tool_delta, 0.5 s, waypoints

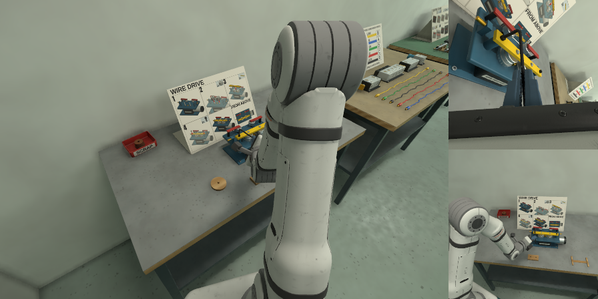R 114 529 612, -1 31 95, 36 -88 29, 4. Base. Camera 696, 0 69 73, 100 0 0

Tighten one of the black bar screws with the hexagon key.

R525486487488472512496 B500500500
